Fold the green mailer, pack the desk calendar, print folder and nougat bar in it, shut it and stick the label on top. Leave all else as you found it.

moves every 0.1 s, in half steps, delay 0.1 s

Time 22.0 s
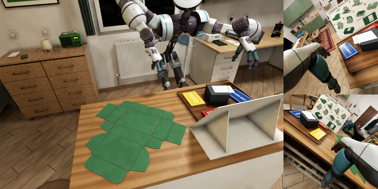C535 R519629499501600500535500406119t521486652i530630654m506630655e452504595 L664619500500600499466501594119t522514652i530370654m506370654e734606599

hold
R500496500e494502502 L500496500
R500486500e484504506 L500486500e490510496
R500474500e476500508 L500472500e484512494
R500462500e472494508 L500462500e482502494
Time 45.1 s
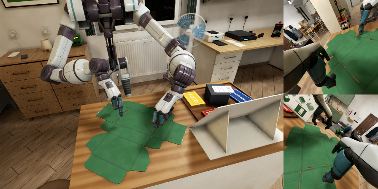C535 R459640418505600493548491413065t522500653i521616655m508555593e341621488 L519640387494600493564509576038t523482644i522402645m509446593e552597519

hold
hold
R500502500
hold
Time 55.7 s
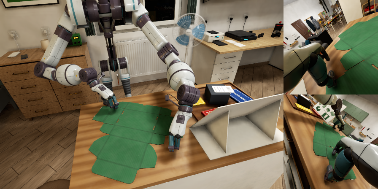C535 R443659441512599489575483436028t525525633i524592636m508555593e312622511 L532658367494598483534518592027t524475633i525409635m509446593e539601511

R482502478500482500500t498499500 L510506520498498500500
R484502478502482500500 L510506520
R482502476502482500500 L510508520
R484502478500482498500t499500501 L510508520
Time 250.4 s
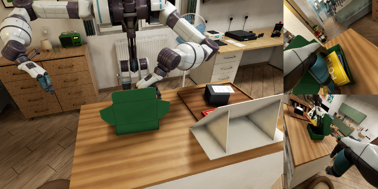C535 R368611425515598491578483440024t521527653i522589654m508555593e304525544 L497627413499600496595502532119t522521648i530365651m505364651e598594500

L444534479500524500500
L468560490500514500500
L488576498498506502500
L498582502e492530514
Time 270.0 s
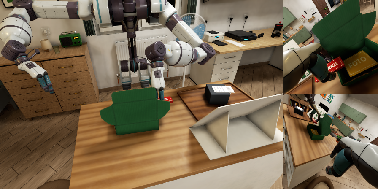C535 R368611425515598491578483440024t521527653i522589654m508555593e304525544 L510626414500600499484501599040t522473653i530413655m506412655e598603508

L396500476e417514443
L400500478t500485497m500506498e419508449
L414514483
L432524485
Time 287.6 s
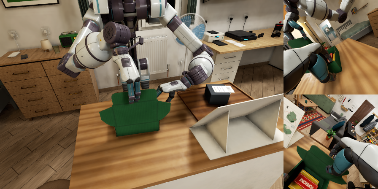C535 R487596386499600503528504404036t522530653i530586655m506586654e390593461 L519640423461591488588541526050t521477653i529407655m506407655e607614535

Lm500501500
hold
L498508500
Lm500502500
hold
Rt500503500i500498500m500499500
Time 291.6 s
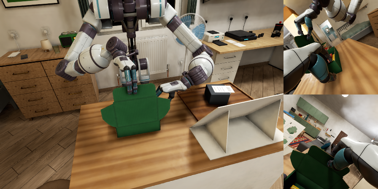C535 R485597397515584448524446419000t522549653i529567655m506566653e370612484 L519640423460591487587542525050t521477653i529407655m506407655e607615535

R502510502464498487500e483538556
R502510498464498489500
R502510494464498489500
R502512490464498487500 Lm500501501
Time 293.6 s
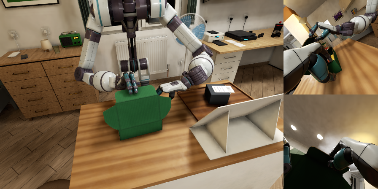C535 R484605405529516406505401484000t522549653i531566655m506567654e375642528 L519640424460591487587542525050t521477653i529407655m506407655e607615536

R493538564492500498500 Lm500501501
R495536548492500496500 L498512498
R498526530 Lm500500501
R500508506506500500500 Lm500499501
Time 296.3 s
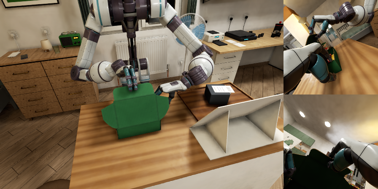C535 R484603409526547416513412455003t521545653i531569656m506568653e371638523 L519640424460591487587542525051t521477653i529407655m505405655e607615536

Rt500489500i499512499m500512501
Rt500489501i499510500m500512501
Rt500489500i499509499m500512500 Lm500503500
Rt500489500i499510500m500511500 Lm500504500
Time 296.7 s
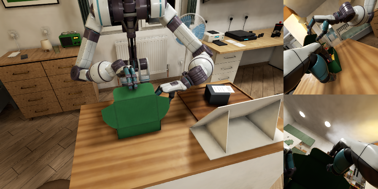C535 R484603409526547416513412455029t521533653i530583655m506582654e370638523 L519640424460591487587542525051t521477653i529407655m506405655e607615535

hold
hold
hold
Lm500505500
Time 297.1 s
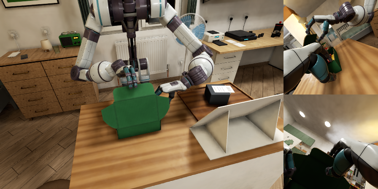C535 R484603409526547416513412455050t521523653i530593655m506593655e370638523 L519640424460591487587542525051t521477653i529407655m506405655e607615535

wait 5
Lm501505500
hold
hold
R500502496
hold
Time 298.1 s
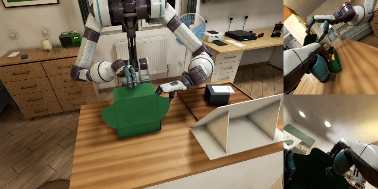C535 R484603409526547416513412455050t521523653i530593655m506593655e370638523 L519640424460591487587542525051t521477653i529407655m506406655e607615535

Lm500506500
hold
R500500502 L502510500
R496492516 L506496502
R492484530 L510480502502498498500m500506499
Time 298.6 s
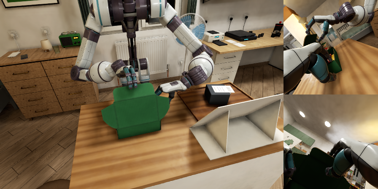C535 R483603409526547416513412455050t521523653i530593655m506593655e370638523 L519640424460591487587542525051t521477653i529407655m506406655e607615536

R479478540500498500500 L514472504498490502500m500504499
R467478541500496500500e450476519 L516472506496482506500m500497500
R448492525502492502500e426460521 L520480510494474510500m500495501
R430506505502488502500e408446525 L522480510492468512500
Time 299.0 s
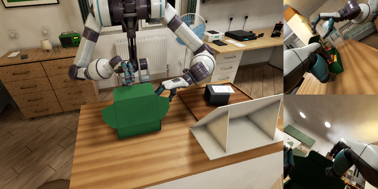C535 R480600416527547416514412455050t521523653i530593655m506593655e364636526 L522635424460590484585543531048t521477653i529407655m506411654e610614539

R410518489504484500500e391430532 L524484510492464512500m500498500
R398522482504482500500e387420538 L524484510490464514500
R396520478502482500500e399420542 L522482510490464514500
R402522476504482502500e423434543 L522484510490462514500
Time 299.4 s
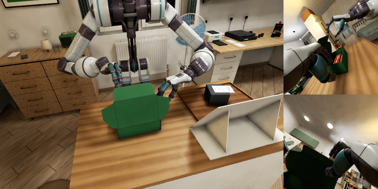C535 R460602415536549421520413456050t521523653i530593655m506593655e337618535 L527630426458584466569554548050t521477653i529407655m506407655e616614557

R421522461502484502500e456460525 L524480508490462514500
R441524441502486500500 L522484508490464514500
R459528417500490500500 L520482498488466512500
R472524400498492500500 L518478482484466512500
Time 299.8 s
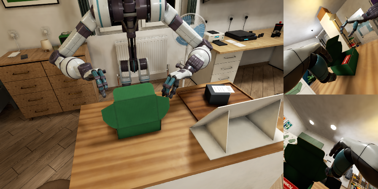C535 R444606405545550426526413457050t521523653i530593655m506593655e333613536 L532626427461577450549563560050t521477653i529407655m506407655e616617570

R478528398500492498500 L515478464480466510500
R480524402500492498500 L511478452478466508500
R489514416500494500500 L509476446478466508500
R501508430500496500500 L509478444478466508500
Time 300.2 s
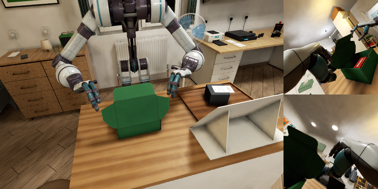C535 R441611387550549428527413460050t521523653i530593655m506593655e340618528 L535620420468568434532573560050t521477653i529407655m506407655e601631574

R515498450 L511478444478466508500
R523494466 L509480446478468508500
R516494482 L503480446482474506500
L497482448486480504500
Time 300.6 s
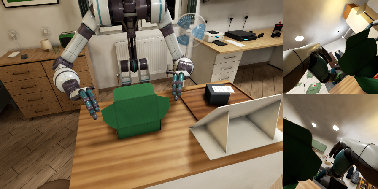C535 R444611375551549429528413460050t521523653i530593655m506593655e345617517 L538614407482553417512585552050t521477653i529407655m506407655e565650568

R500502500 L493484450492488502500
L489490458498494500500
L492494472
hold
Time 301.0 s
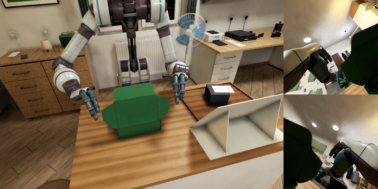C535 R444611375551549429528413460050t521523653i530593655m506593655e345617517 L537611398487549414508587548050t521477653i529407655m506407655e556652561

L500500500
hold
L500500500
hold
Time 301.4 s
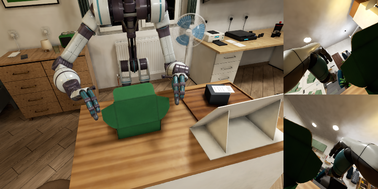C535 R444611375551549429528413460050t521523653i530593655m506593655e345617517 L536610397488549414508587549050t521477653i529407655m506407655e555652560

L500502498
L500502498
hold
hold
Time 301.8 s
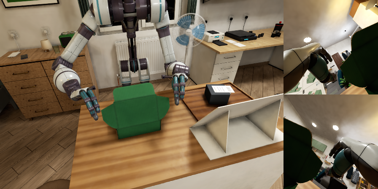C535 R444611375551549429528413460050t521523653i530593655m506593655e345617517 L536611396488549414508587549050t521477653i529407655m506407655e555652560

hold
R514500506498502500500 L484502494
R526502512 L468502490498502500500e476504490
R532504514500504500500 L462504489498504500500e474504490
R526502516 L466504495e478502496
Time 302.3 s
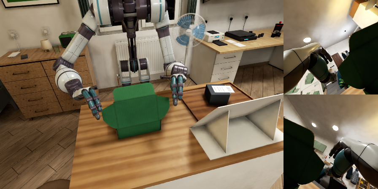C535 R448611376550548428528412461050t521523653i530593655m506593655e346619517 L532611395487549414508587548050t521477653i529407655m506407655e551653558

R520504520 L472504506
R514508526 L478506516
R511512532t504501500 L480510526
R511512536t507501501 L476512530t506499500
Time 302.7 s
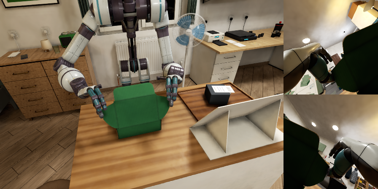C535 R451612380549549428528413460051t515522653i530593655m506593655e346619520 L527612396486549414509587548051t516478653i529407655m506407655e548653560

R517512540t509502501 L468512529502500502500t508498501
R521512540502500498500t510503501 L464512527t510498501
R520510528508498498500t508503500e478480498 L472510518506502504500t509498501
R512506512514494500500 L482506508514504506500
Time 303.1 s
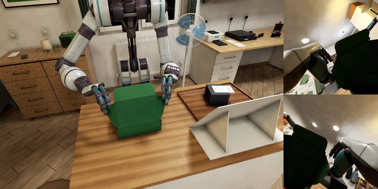C535 R453614388549549428528413460050t521523653i530593655m506593655e345621524 L522614402486550414510587549051t520478653i529407655m506407655e544655565

R506504502522490502500t505500500 L492500498522510508500t505499500e516494476
R500504498530488502500 L496500494528512510500t503499500e553486465
R496502496530488502500t502499500 L502500496528512508500t502499499e575480463
R496504498528488502500t501499500 L502504498524512508500t501499499e575478467
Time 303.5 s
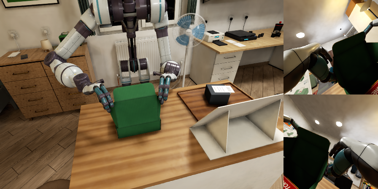C535 R455615389553559439532419450048t524524653i530593655m506593655e334604514 L519615403478560423509580560050t524477654i529407655m506407655e548654561

R496502498526490504500t500498501 L500500498522510508500t500499500e565478467
R496500498522490504500t499498501 L500498498522510506500t499500500
R498502498520490502500t499498500 L498500496520510506500
R500504498520492502500t499498500 L498502496518510506500t499500500
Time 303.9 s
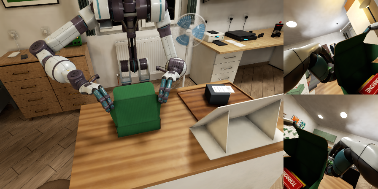C535 R456616389556569455538430440049t524523654i530593655m506593655e328582503 L519616403469570436510569571049t524476653i529407655m506407655e561649555

R498500496520492502500 L500500496518508506500t499501500
R500498498520492502500 L500500498518508506500
R500500498520492502500t500499500 L498502498518508506500t500502500
R500500498518492502500 L500502496518508506500
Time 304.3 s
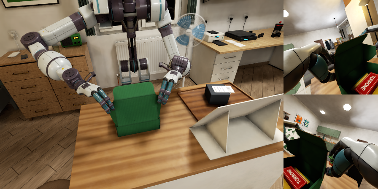C535 R456617389557576470544440433051t521522654i530593655m506593655e327563493 L519617402462577449512559580049t521476653i529407655m506407655e568645547

R502500498516494502500 L500500496516506504500
R504502498514496500500 L496500498512504504500
R508500502508502500500 L490500500504498504500
R514500508500512498500t501501500 L484500502496488502500
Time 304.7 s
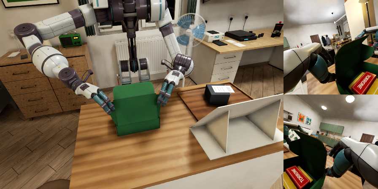C535 R457617389558579479547447429051t521522654i530593655m506593655e328554489 L518617402458580458513552585051t520478653i529407655m506407655e570643543

R520498512492514496500 L478500504492486502500t503500501
R520500512490512494500 L474498504490488502500
R522498510490504494500t503501500 L474500500490496502500
R524502508490494496500 L474504500490504500500t505499500
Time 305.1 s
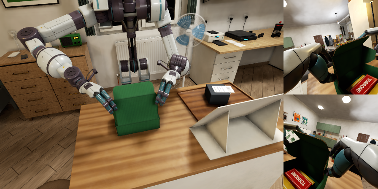C535 R460617391558577473540445427051t520522653i530593655m506593655e328563492 L515617402460578452506555583052t519479653i529407655m506407655e563647546

R520504508494488498500t503502499 L482506500494512500500t505498500
R510508508498486498500t503502499 L488510504498516502500
R504508506502484498500 L494508506500516502500
R502512508502482500500t503502500 L494512508502518500500
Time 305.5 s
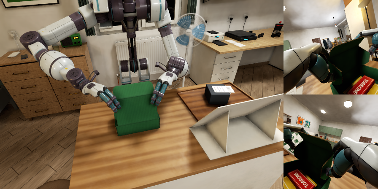C535 R463618393561575475545441433050t521522653i530593655m506593655e329566492 L511618403455576452513558580050t522478653i529407655m506407655e568645547

R502508508502482500500 L494510506502518500500t502499500e538482491
R500510508504482500500 L496510506502518502500
R500514510504482502500t502501501 L496514508502518502500
R500518514502482502500t502500501 L494518512502518502500t501499500
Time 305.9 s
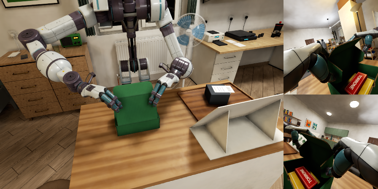C535 R463620395563575483553442438049t522524653i530593655m506593655e330563489 L509620404451576458522557579050t523477653i529407655m506407655e574642545

R500528518502484500500 L494528518504516500500
R498532520502488500500 L494532520502514500500t500499500
R496534520502492500500 L496532520
R496534518500498500500t501500500 L498534518
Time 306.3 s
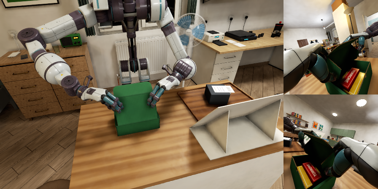C535 R463626399564576492560443444050t522523653i529594655m506593655e331563488 L508626408446577466532556576050t522477653i529407655m506407655e581639547

R496530514 L500528514
R498514506500502500500 L500514506500498500500
hold
R500502500t500499500i501497500 Lt500500499i501501499
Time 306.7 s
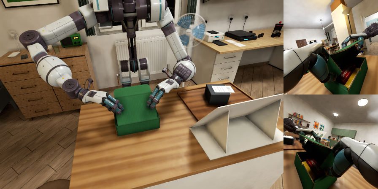C535 R462630401564576492560443444051t522523653i530595655m506593655e331565489 L508630411446577466532556576050t522477653i529406655m506407655e581640550

Ri501496500
Re502488494
Re502478488 Li500501500
Rt500501500i500496499e504474486 Lt500499501
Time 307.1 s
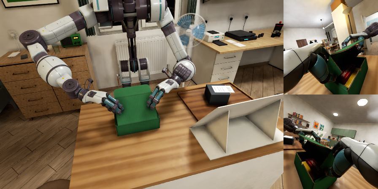C535 R462630401564576492560443444051t522522653i531595655m506593655e331565489 L508631411446577466532556577051t521478653i530406654m506407655e580640550

Ri499496499e504474486
Re504472486
Re506470484 Lt501498500
Ri500496500e506470484
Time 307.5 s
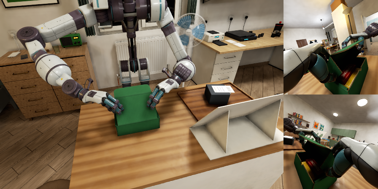C535 R462630401564576492560443444051t521522653i530594654m506593655e331559486 L508630411446577466532556577051t521478653i530407654m506407655e580640550

Rt501502500e506468484
R500502500e508468482 Lt501498500i499500500
Rt501502500e510466482
Re512462480
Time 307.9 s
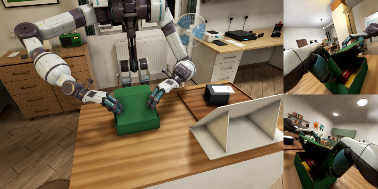C535 R462630401564576492560443444051t521522653i530594655m506593655e333551482 L508631411446577466532556577051t521477653i530407654m506407655e580641550

R502500500500500500500t501502500e514460478
R500502500e514464480
Ri500496499e510476488 Li501500500
Rt501502500
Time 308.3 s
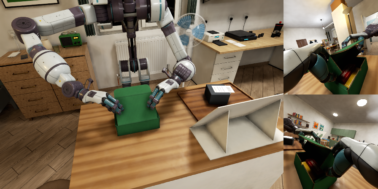C535 R462630401564576492560443444051t521522653i530593655m506593655e335546479 L508631411446577466532556577050t521477653i529407654m506407655e580641550

Ri500496499
hold
Li500501500
R496496498
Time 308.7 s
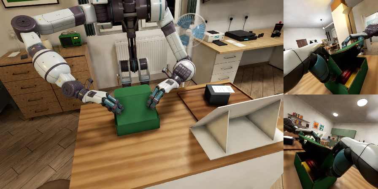C535 R462630401564576492560443444050t521523653i530593654m506593655e336544479 L508631411446577466532556577050t521477653i530406654m506407655e580640550

R484486494t501502499
R472474490502502500500 Lt500499499
R470464490502504502500i500498500 Li499501500
R476464496504508508500t500499501i500502501
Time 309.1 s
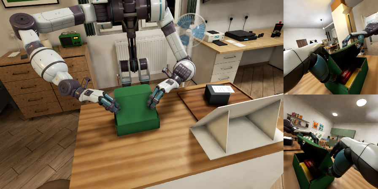C535 R458626399563577491560444443046t522525653i530589654m506593655e334540480 L508630410446577466531556576050t521477653i530406655m506407655e580640550

R488462506508516514500t499498501i500503501
R496458514512522520500i500503500 Li500502500
R498454520514524522500
R498452522514524524500i500501500 Lt501500501
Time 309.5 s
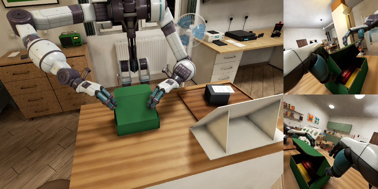C535 R455617402552585489557456431050t521523654i530593654m506593655e328537488 L508630410446577466531556576050t521477653i529406655m506407655e580640550

R496454522516526526500
R496452520514528526500 Li501503500
R496450520514528524500
R496454518514526524500 Li501503500
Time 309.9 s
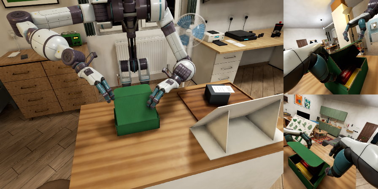C535 R454609406536593490550472418050t521522654i530593655m506593655e325539491 L508630410446577466531556576051t521477653i530406655m506407655e580640550

R498456516514524524500
R506464516514522522500 Li500504500
R520476514512518520500e535466459
R540492515514514518500e551466441 Li500504499
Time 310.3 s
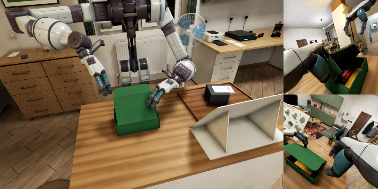C535 R453601410520598495538487408050t521522654i530593655m506593655e327533489 L508630411446577466531556577051t521477653i530406655m506407655e580640550

R568506515518514518500e577470417
R590516519520514520500e604472402
R604516520520514522500e622472398
R598518520520512522500e623474408 Li499503500
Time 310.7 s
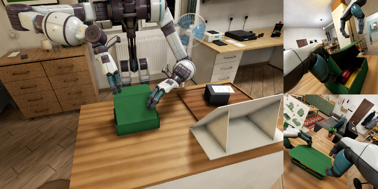C535 R470602415505600507527505404050t521522654i530593655m506593655e348526468 L508630410446577466532556576051t522478654i530407654m506407655e580640550

R578524517516510516500e605486430
R550526513510508510500
R522532508504504506500
R504536506500500502500 Lt500499499
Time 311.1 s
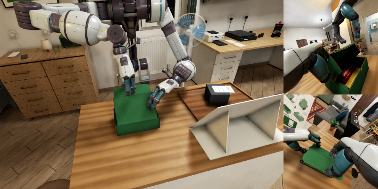C535 R481607418497599515521515403050t521522654i530593655m506593655e362525459 L508630410446577466531556577051t522478654i529407655m506407655e580640550

R498526506494500498500
R498512504486500496500 Lt501498499
R500504504482500498500 Lt501498500i501502500
R500504506482500498500
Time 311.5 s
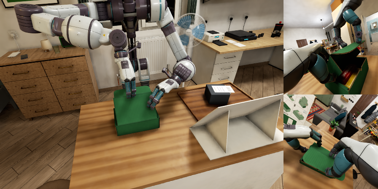C535 R481611419498600509521509403051t521522654i530593655m506593655e363528458 L508630410446577466531556577050t521478653i529408655m506407655e580640550

R500504506482500496500t500501499e492506504
R498504508482498496500 Lt501498500
R498504506482500496500
R498504506482500496500 Li500501499
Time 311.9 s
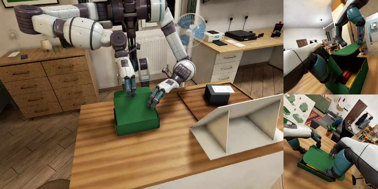C535 R481612420501600495521495402050t521522653i530593655m506593655e361530459 L508630410446577466531556577050t521478653i530408655m506407655e580641550

R498504506482500496500
R498504506482500498500
R500504506482500498500t500501501
R500504504486500498500e498510502
